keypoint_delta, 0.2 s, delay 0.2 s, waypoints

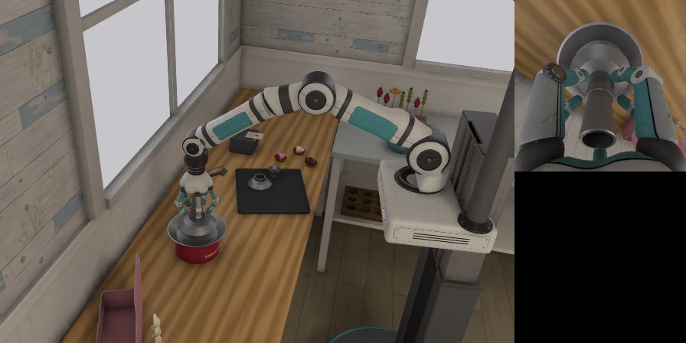R -152 1046 1409, 0 100 1, -41 1 -91, 63, tips 0 -41 146, 37 -12 146, 23 31 147, -23 32 147, -38 -12 146. Base. Camera 2004, 3 53 84, 100 -5 0

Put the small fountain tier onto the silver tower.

R502419503504500513494500487t500495500i508497501m504507500r496507500l494498501
